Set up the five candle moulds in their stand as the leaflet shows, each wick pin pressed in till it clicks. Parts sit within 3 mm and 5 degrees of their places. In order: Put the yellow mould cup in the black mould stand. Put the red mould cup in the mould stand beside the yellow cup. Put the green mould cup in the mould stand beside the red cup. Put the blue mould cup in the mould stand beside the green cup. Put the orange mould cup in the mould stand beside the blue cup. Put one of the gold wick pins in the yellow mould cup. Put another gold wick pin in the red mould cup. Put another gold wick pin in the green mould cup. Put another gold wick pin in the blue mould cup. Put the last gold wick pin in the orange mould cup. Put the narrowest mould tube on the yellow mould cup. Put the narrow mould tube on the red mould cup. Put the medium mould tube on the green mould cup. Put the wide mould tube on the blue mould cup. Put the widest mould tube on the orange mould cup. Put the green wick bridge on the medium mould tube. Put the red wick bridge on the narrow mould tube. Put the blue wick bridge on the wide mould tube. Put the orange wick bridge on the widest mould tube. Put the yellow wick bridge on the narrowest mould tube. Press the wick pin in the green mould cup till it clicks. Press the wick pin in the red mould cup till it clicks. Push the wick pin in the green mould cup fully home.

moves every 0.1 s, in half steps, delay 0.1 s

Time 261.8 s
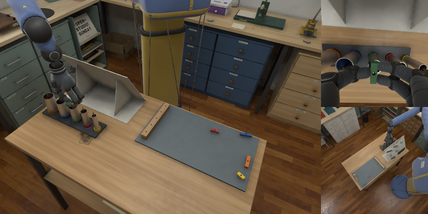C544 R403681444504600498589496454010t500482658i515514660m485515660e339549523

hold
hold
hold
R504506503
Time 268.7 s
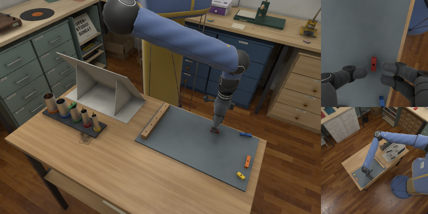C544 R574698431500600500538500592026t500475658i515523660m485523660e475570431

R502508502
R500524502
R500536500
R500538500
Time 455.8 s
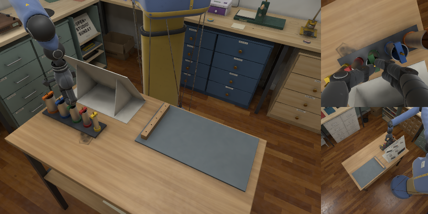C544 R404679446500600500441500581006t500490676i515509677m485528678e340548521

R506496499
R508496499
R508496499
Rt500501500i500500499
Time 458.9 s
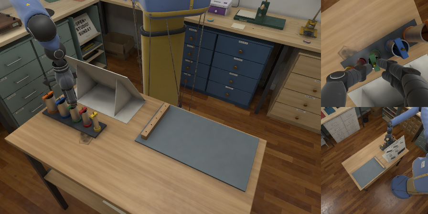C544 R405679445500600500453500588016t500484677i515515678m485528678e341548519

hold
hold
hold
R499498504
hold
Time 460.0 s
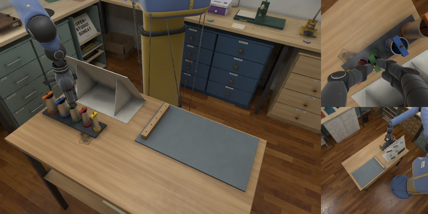C544 R405679444500600500459500591012t500486677i515512679m485528678e341548519

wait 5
Rt500503499i500497498
hold
hold
Rt500502499i500498499
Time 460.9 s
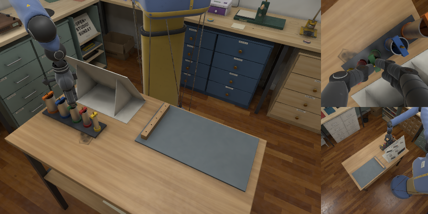C544 R405679444500600500459500591008t500489676i515510677m485528678e341548519

Rt500503498i500497498
Rt500504498i500496498
Ri500495497
Ri500494497
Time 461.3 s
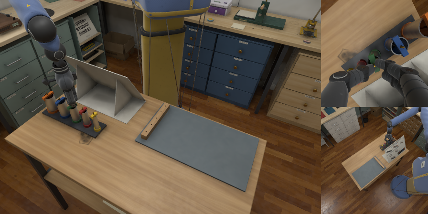C544 R405679444500600500459500591007t500490675i515509677m485528678e341548519

Rt500503499i500493497
Ri500494498
Rt500503500i500494499
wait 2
R502494502t500502499
Ri500494497
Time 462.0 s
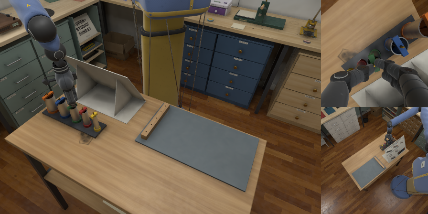C544 R405679444500600500459500591006t500490677i515509678m485528678e341548519

R502492502t500502498i500495497
Ri500496498
Rt500503497i500497498
R502494502
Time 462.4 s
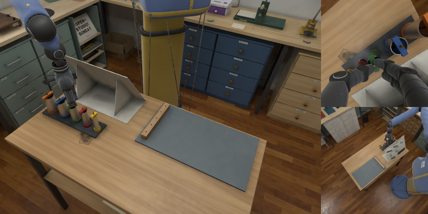C544 R405679444500600500459500591007t500489676i515508677m485528678e341548519

Ri500498498
Rt500504499
Rt500504500i500497498
R501496504500498500500t500504500i500496498
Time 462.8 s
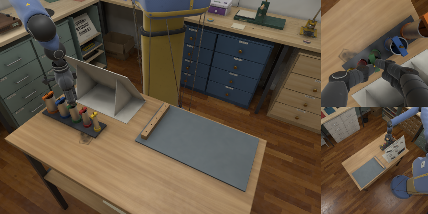C544 R405678444500600500459500591006t500490675i515510677m485528678e341548519

R501498504500486500500t500504500i500494498
R501498506500474500500t500502500
R499498508500470500500t500501501i500494499
R499498508500472500500
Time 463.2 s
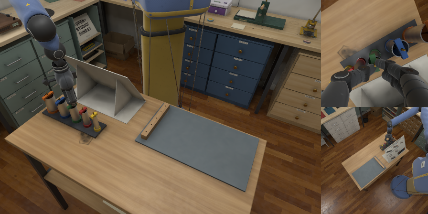C544 R405679445501600500447500585006t500491676i515510677m485528678e341548519

R501500506500478502500
R501500504498484502500
hold
hold
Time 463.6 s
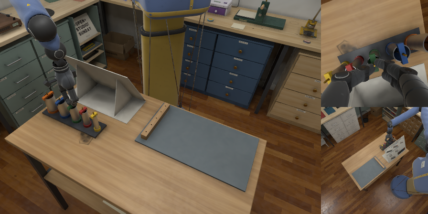C544 R405679445500600500435500576006t500490677i515509678m485528678e340548520

hold
R499498504500486500500
R499498504500472500500
R501498504500480500500
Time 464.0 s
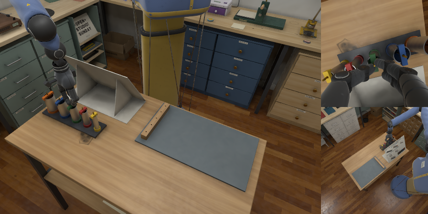C544 R404679446500600500429500571006t500490677i515509678m485528678e340548520

hold
R502498502
hold
hold
R502498502500494500500
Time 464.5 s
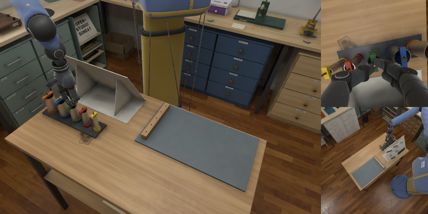C544 R404679446500600500426500567006t500490677i515509678m485528678e340548521

R499498504500488500500
R499498504500490500500
hold
hold
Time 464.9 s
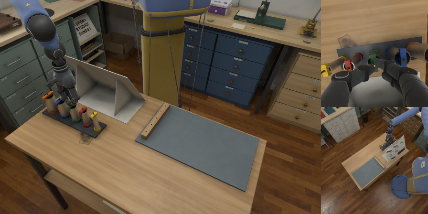C544 R404679446500600500422500562006t500490677i515509678m485528678e340548521

Rt500496499i500504500
hold
Rt500496499
Rt500496499i500504499
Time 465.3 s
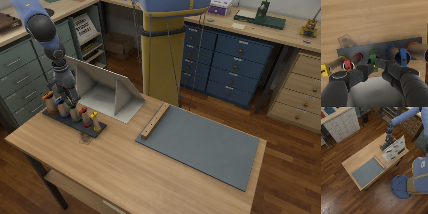C544 R404679446500600500422500562011t500487677i515511677m485528678e340548521

Rt500495499i500504499
Rt500494500i500504500
Rt500493501i500506501
Rt500492501i500506501
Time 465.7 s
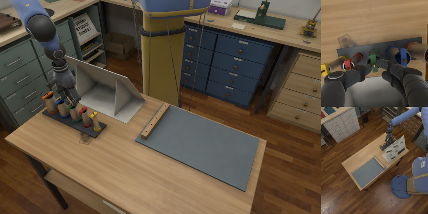C544 R404679446500600500422500562019t500481676i515516677m485528678e340548521

Ri500506501
Ri500506501
hold
hold
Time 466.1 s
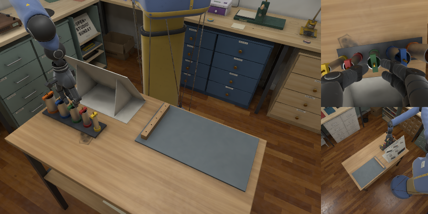C544 R404679446500600500422500562029t500474677i515523678m485528678e340548521

R502484502
R504472503
R504464503
R506462501
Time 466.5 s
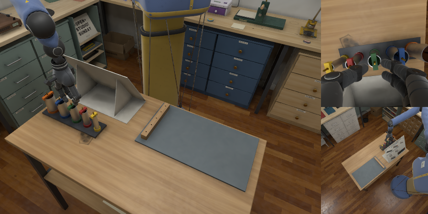C544 R404676446500600500422500562030t500474677i515524678m485528678e340547522

R517470496
R531484492
R550494487
R563496481
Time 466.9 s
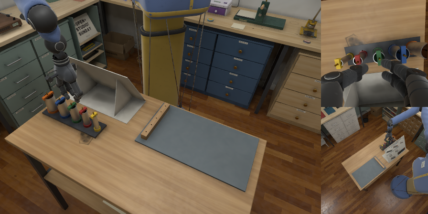C544 R409671444500600500422500562030t500474677i515524678m485528678e340547520

R557500484
R540504489
R523502497
hold
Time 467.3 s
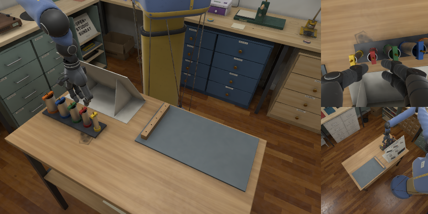C544 R420672440500600500422500562030t500474677i515524678m485528678e345550510

hold
hold
Rt500506500i500496500
hold
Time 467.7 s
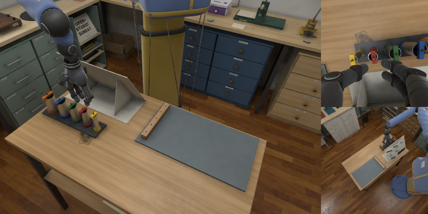C544 R420672441500600500422500562030t500474677i515524678m485528678e345550509

Rt500506500i500496500
R502496502t500506500i500495500
Ri500495500
Ri500495500
